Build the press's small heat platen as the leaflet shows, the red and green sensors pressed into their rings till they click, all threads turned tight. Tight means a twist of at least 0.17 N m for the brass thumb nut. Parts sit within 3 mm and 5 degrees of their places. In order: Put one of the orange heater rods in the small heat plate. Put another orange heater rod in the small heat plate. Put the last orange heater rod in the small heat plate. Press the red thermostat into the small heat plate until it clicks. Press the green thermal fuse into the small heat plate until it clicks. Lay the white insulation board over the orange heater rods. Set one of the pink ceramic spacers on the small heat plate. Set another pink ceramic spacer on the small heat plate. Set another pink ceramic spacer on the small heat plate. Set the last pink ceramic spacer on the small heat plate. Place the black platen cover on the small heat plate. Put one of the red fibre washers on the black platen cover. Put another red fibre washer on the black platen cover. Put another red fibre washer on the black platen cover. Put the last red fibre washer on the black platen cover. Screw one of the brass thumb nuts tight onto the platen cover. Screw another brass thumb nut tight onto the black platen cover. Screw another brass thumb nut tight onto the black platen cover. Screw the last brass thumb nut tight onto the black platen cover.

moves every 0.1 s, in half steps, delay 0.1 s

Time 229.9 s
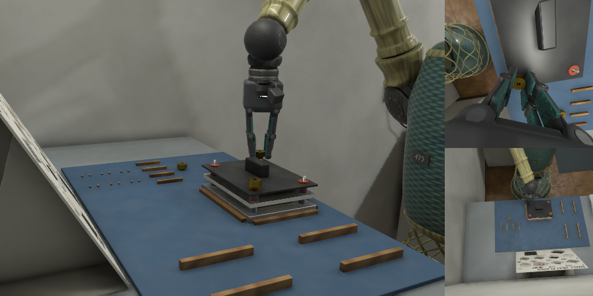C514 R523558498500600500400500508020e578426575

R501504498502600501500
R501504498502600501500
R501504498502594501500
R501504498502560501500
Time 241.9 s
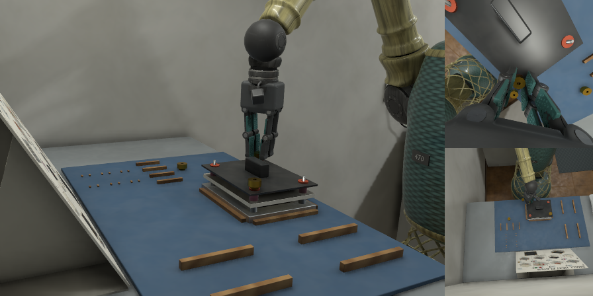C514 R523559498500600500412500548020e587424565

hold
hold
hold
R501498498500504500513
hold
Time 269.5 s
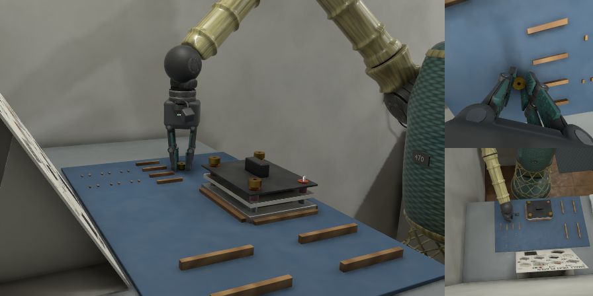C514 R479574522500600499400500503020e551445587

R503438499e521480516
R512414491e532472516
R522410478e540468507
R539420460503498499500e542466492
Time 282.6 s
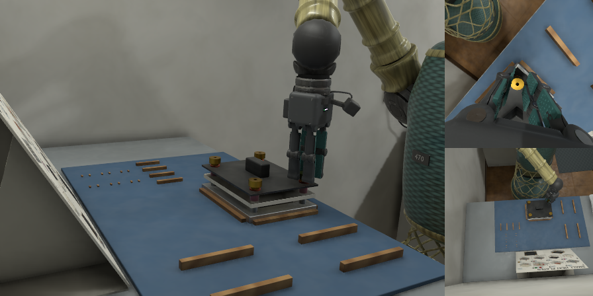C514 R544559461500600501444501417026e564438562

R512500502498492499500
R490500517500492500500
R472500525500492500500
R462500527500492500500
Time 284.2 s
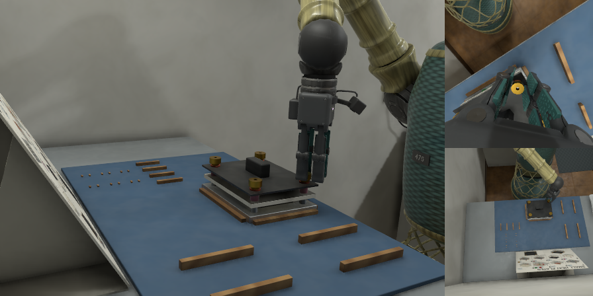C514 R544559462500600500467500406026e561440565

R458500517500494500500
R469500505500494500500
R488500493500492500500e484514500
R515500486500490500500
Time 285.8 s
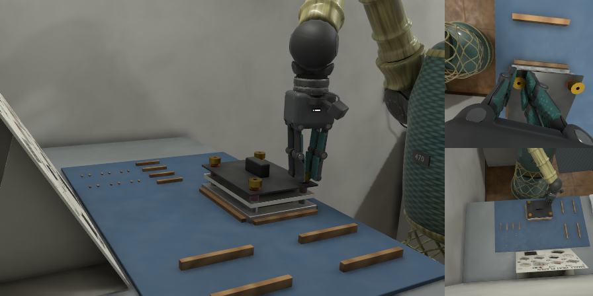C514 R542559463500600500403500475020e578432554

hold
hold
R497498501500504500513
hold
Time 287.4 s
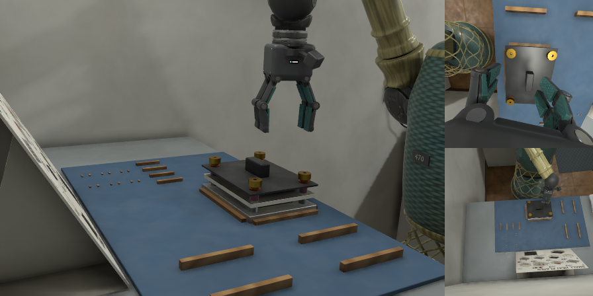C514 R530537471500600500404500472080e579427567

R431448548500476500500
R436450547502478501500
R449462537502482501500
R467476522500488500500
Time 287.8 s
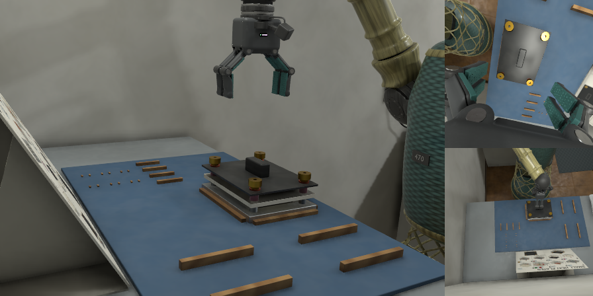C514 R516526482500600500410500456112e572429580

R482488511500494500500
R496496502502498501500
hold
hold
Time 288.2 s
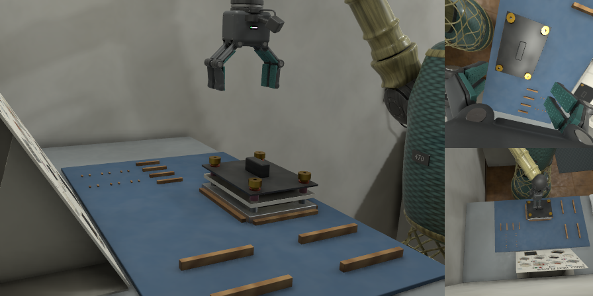C514 R513524484500600500412500452112e570430583

hold
hold
hold
hold
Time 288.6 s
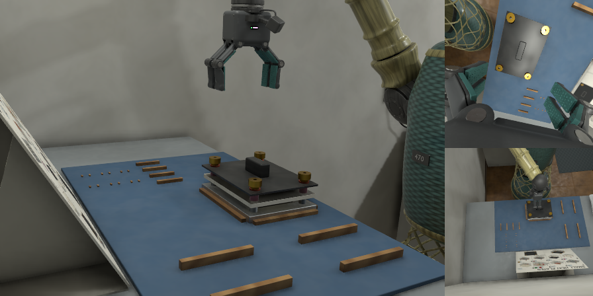C514 R513524484500600500412500452112e570430583

hold
hold
hold
hold
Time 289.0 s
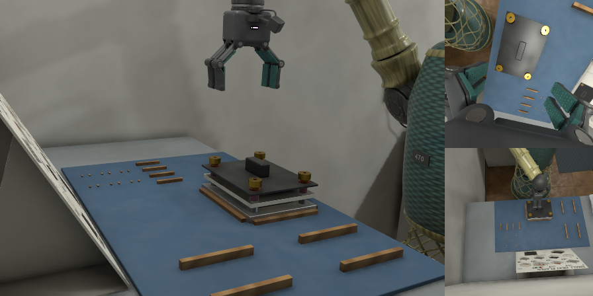C514 R513524484500600500412500452112e570430583

hold
hold
hold
hold
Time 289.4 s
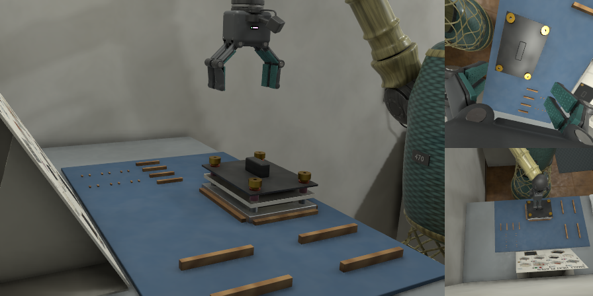C514 R513524484500600500412500452112e570430583

done
